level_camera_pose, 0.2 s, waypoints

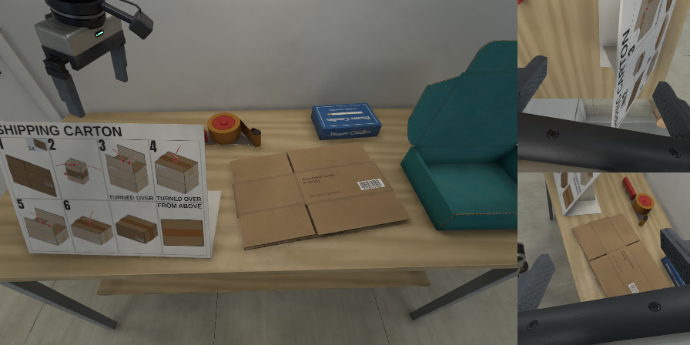R 300 84 180, -74 55 39, 16 -42 90, 110. L -280 237 403, -25 97 5, -25 -2 -97, 110. Base. Head 0 49. Camera 563, 0 75 66, 100 0 0
R575521295426555539516458590110 L430559351475597505475498403110 B500500500 E500500

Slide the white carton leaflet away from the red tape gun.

L424555344470595488498486401110 E499497
